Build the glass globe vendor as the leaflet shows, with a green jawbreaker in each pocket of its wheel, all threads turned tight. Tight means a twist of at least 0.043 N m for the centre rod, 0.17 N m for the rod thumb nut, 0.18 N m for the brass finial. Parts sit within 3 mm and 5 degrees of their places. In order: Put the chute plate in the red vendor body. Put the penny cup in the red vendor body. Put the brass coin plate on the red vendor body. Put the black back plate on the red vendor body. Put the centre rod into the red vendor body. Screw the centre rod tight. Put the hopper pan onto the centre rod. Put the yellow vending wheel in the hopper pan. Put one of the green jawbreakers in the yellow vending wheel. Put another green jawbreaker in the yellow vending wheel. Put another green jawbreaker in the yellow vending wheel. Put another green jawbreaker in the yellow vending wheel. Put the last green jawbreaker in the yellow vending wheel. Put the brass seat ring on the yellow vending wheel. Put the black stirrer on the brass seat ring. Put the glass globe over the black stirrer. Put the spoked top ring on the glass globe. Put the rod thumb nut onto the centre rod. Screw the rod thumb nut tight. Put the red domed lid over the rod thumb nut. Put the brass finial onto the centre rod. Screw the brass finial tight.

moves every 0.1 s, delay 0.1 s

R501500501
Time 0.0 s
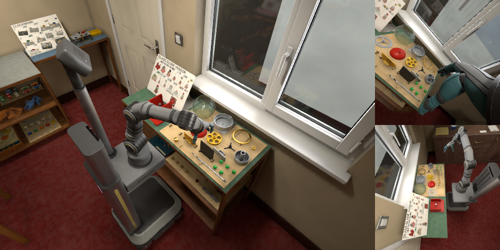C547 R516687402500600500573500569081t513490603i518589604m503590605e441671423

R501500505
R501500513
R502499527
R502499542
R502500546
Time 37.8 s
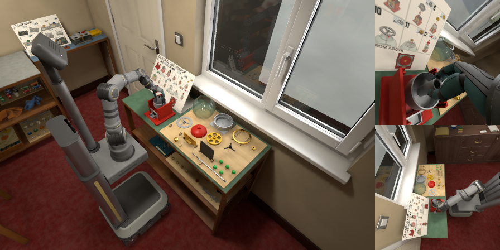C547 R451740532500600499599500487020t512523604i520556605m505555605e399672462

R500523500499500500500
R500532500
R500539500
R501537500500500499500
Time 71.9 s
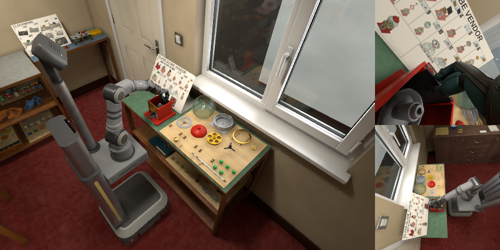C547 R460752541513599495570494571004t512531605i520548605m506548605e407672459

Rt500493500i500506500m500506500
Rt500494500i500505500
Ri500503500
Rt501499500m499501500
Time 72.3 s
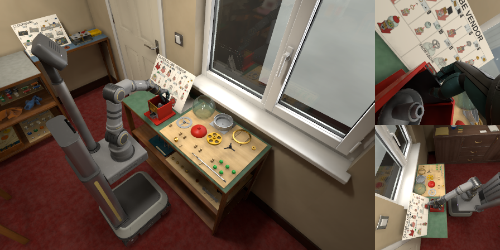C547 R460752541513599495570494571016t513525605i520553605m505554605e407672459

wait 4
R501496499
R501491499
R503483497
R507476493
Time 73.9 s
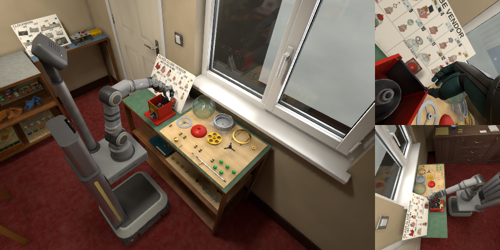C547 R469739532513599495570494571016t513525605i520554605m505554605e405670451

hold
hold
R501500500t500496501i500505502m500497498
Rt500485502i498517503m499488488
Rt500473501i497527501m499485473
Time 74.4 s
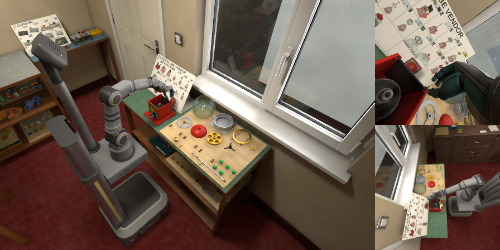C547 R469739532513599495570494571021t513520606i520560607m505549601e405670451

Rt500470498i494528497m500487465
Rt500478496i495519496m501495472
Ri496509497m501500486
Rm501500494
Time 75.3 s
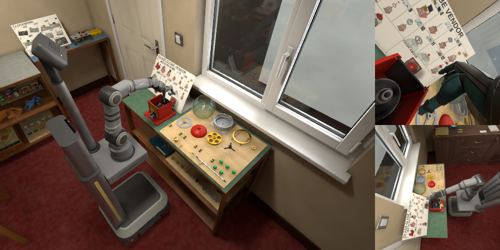C547 R469739532513599495570494571060t513490603i513589604m505537562e405669451

R500473499e499475499
R500467499e499472498
R501466500e499471498
R501468499e500471499
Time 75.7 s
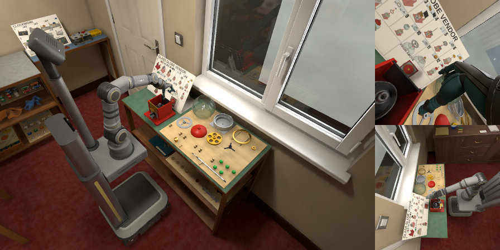C547 R469730532513599495570494571060t513490603i513589604m505537562e405661451

R501470500e500471500
R501470500e500471500
R501472500e500471500
R501472500e500471500
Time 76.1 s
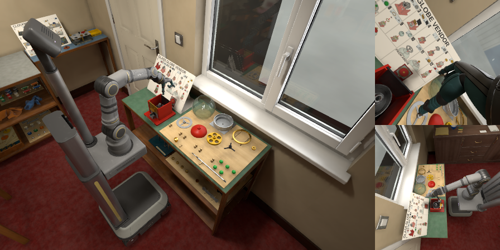C547 R469720532513599495570494571060t513490603i513589604m505537562e405652451

R501472500e500471500
R501472500e500471500
R501474500e500471501
R501480500e501474502
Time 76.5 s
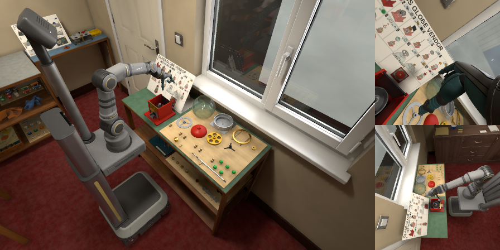C547 R469712532513599495570494571060t513490603i513589604m505537562e405643451

hold
hold
hold
hold
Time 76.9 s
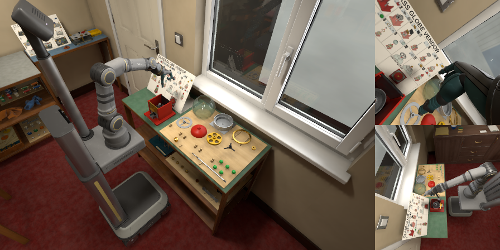C547 R469708532513599495570494571060t513490603i513589604m505537562e405639451

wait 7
R502500499t500502501i499499500
R507505499t500509500i499494502
R516512499t500513496i499490497
R532523497t500514489i500488491
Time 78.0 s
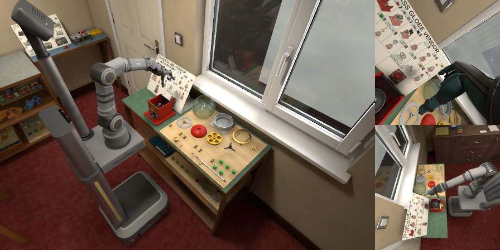C547 R471709532513599495570494571048t512498603i512581606m505537562e406639452

R547532492500500501500t500512487i500490487
R558536482501500501500t501510491i501491489
R563537470501500501500t502512495i501490494
R561535456502501501500i501490498
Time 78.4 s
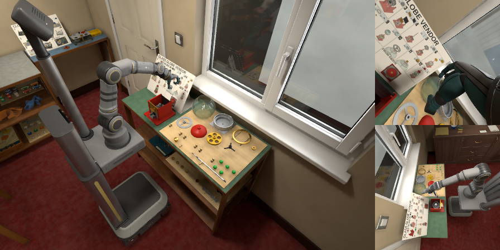C547 R484718529512599495570495571029t513511592i513568593m505537562e415641458

R556533445i501490499
R550531437501501502500t500504500i501495500
R544530432501501502500t500502500i501495500
R539530429502501502500i501496500
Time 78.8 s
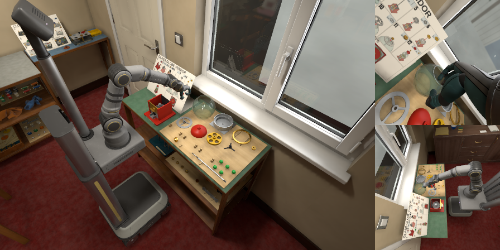C547 R501729512510599496571496571015t514519590i514558591m505537562e426644453

R535530426502501502500t500502500i500497500
R532530424502501502500t500503500
R529530423502501502500t500504500
R527530423502501502500t500503499i500496499
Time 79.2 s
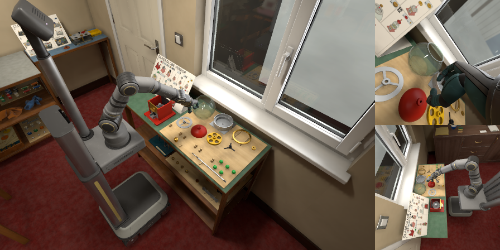C547 R512739489507600498571496570011t514522591i515555591m505537562e436649438

R524530422502501503500t500501500i500499500
R521531422t500502499i500497499
R519532422501501503500t500500501i500501500
R518533422501501502500
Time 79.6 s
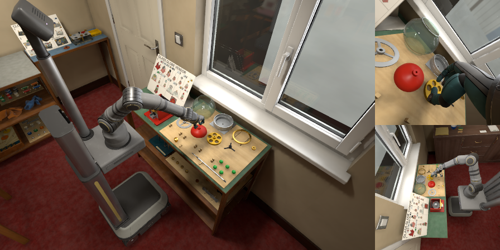C547 R520750462504600500572497569007t514525590i515553591m505536562e441657422

R518534422501501502500
R518533422
R518533423
R517532429
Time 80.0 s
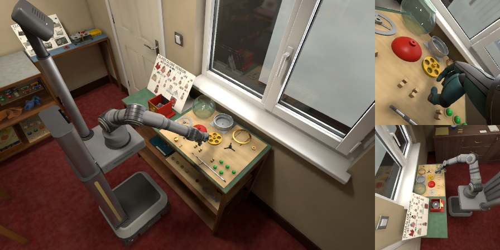C547 R525759440502600501573497569008t514524591i515554591m505536562e444669409

R515531438
R511527454
R507521471
hold
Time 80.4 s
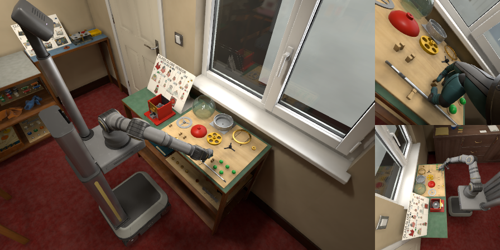C547 R530768421502600502573497569008t514524591i515554591m505536562e446680403

R501506494
hold
hold
hold
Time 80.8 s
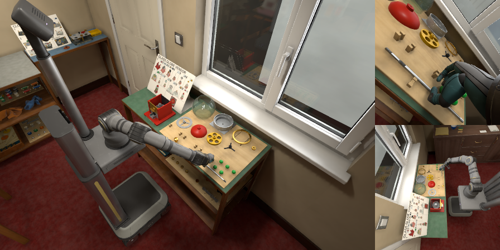C547 R530771418502600501573497568008t514524591i515554591m505536562e446682402

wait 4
R501499502
hold
hold
hold
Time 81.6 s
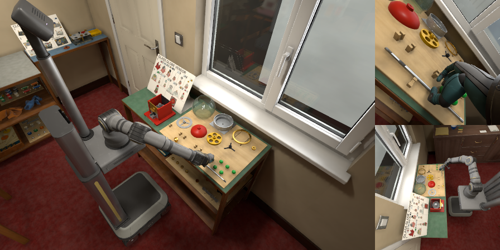C547 R530771419502600501573497568008t514524591i515554591m505536562e447682402

hold
R500503501
R500507501500500501500
R501513501
R501518500501500501500
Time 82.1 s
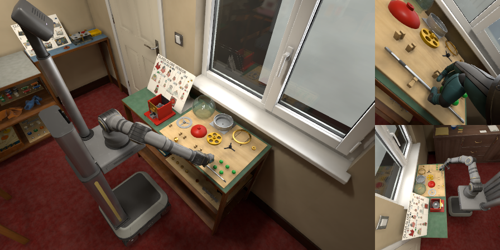C547 R530772419502600501573498568008t514524591i515554591m505536562e447683402

R500519500
R500517500
R500512501
hold
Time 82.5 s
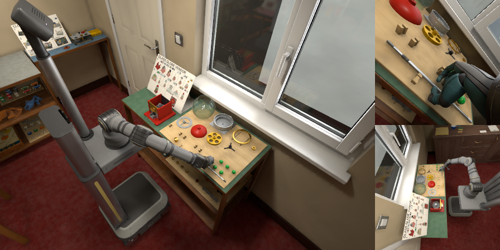C547 R530777418502600503573497568007t514524591i515552590m505536562e448687401

Rt500505499i500497501
hold
Ri500497501
Rt500502500i500496501
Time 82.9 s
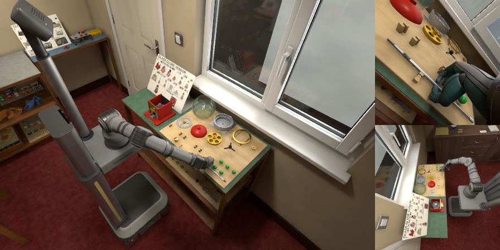C547 R530778419503600503573496568001t514529590i515548591m505536562e448688401

Rt500502501i500496501
Rt500503500i500496500
Rt500500499i500499499
Rt501502498i501498498m500500498
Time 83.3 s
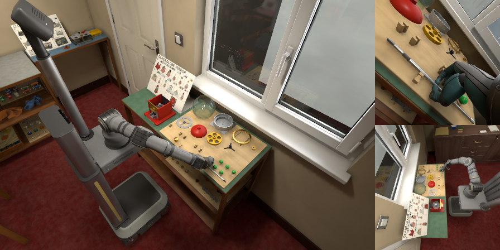C547 R530778419502600503573497568000t514529591i516545592m505536562e448688401

R500501501t501503498m500500497
R500498501t501504498i501496498
R500493502m500500497
R499485503t500504499
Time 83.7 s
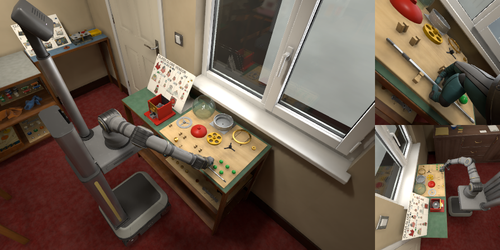C547 R530778419502600503573497568000t515529590i516545592m505537559e448687402

R495481505m500500497
R489483509
R483488513
R478494517t501504498m500501498
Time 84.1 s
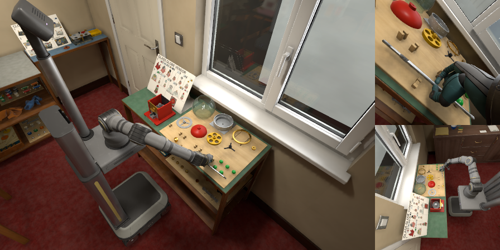C547 R528773421502600502573497568000t514529590i516545592m505537556e446682402

R475498520
R473501522499500500500
R472502522
R472502522
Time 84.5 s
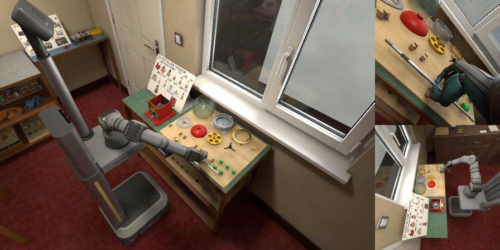C547 R518773428502600501573498568000t515529590i516545592m505538554e442676401

R472501522
R472501521
R476501519
R481501514
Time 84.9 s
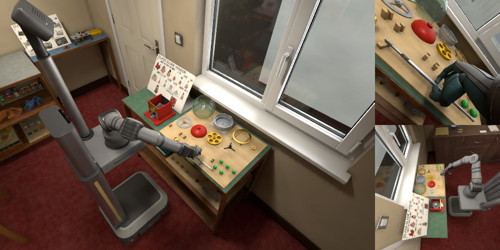C547 R510773435502600501573498568000t515529590i516545592m505538554e439672400

R488501510
hold
hold
hold
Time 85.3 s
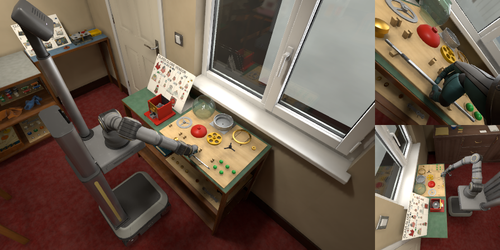C547 R508774436502600501573498568000t515529590i516545592m505538554e438671400

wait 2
R500501501
R500502501501501500500
R501505501501502501500
R501506501501503501500
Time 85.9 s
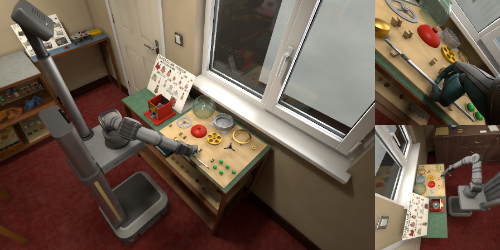C547 R508774436502600502573498568000t515529590i516545592m505538554e438672399

R501507501
R500507501
hold
Rt501503499i500497499
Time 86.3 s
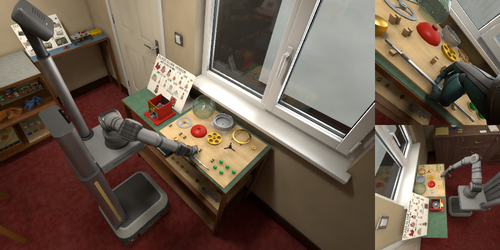C547 R508776437501600502575498566000t515529590i516545592m505538554e439674399

R500502500t500501500i500499500
Rt500499500i500501500
Rt500498500i500502500
Rt500497500i500502500
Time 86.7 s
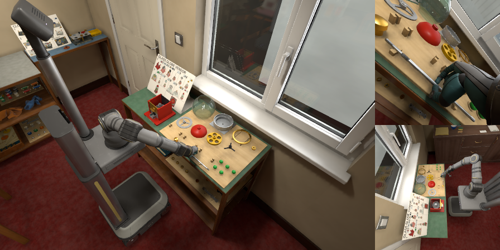C547 R508777437501600502575498566001t515529590i516546592m505538554e439674399

Rt500497500i500503500
Rt500494501i500507500m500500501
Rt500497501i499507500m500499504
Rt500499500m500499506
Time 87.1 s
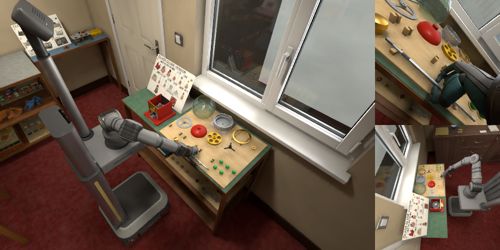C547 R508777436501600502575498566009t515524591i516553592m505537556e439674399

Rm500500505
Rm500500504
hold
hold
R500497501
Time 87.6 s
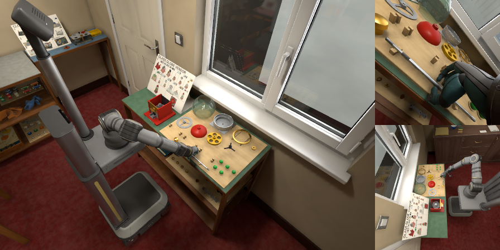C547 R508777436501600502575498566009t514524590i515555592m505536562e439674399

R501493502
R504485505
R509477509
R517471516
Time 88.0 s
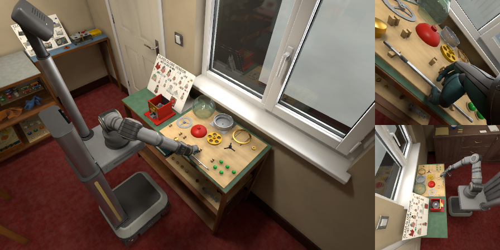C547 R509773438501600502575498566009t514524590i515555592m505536562e438671400

R523467522
R523471522
R519477519
R512486512
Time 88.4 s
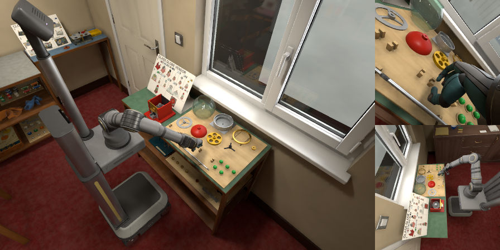C547 R516764444501600502575498566009t514524590i515555592m505536562e441666408

hold
hold
hold
hold
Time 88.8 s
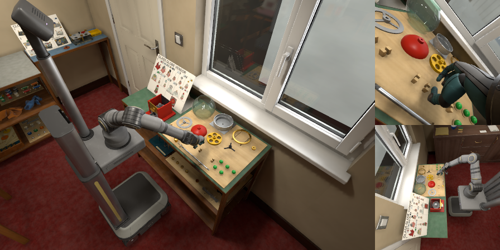C547 R517762445501600502575498566009t514524590i515555592m505536562e442665410

hold
B499495500
B498486500
B496475500
B494465500
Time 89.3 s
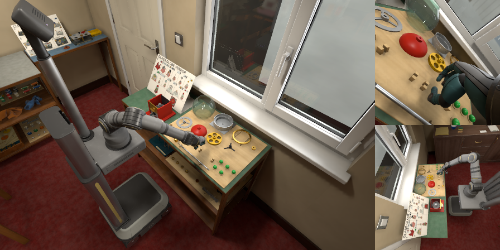C547 R520762441501600502575498566009t514524590i515555592m505536562e445665405

B493456500
B492448500
B490442500
B489438500
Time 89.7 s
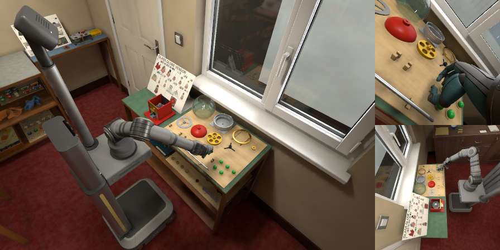C547 R532762422501600502575498566009t514524590i515555592m505536562e457665387

B489435501
B490433501
B490433500
B489436500
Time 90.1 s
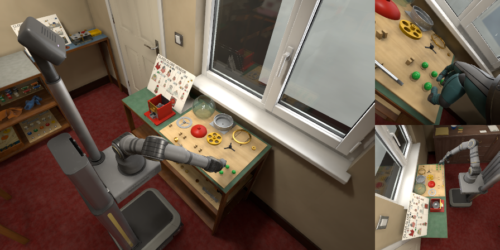C547 R549762398501600502575498566009t514524590i515555592m505536562e473665363

B490440500
B491446500
B492453500
B494461500
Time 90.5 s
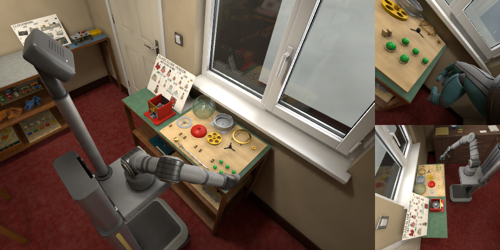C547 R562762378501600502575498566009t514524590i515555592m505536562e486665343

B495470500
B497480500
hold
hold
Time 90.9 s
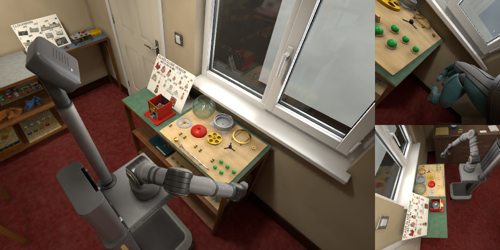C547 R567762370501600503575498566009t514524590i515555592m505536562e492665335

hold
hold
hold
hold
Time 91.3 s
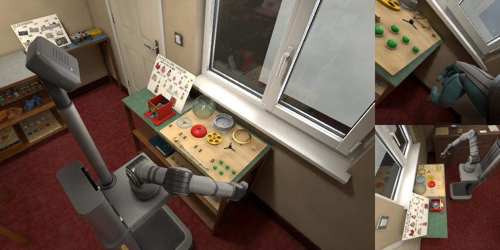C547 R567762371501600502575498566009t514524590i515555592m505536562e492665335

hold
R499494507
R497487514
R493474529499500499500
R490463543498500499500
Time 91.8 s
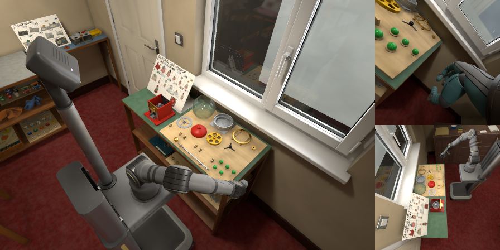C547 R566757376501600502575498566009t514524590i515555592m505536562e491662338

R488456555498500498500
R486454562497500498500
R485457568496500497500
R484461571495500496500
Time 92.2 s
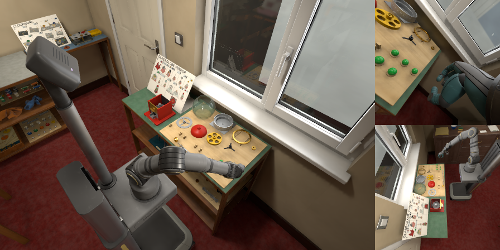C547 R562744395504600498575499567009t514524590i515555592m505536562e485651352

R483466575494499494500
R483471576493499493500
R481478573492499492500e474489558
R480483568491500491500e474494554
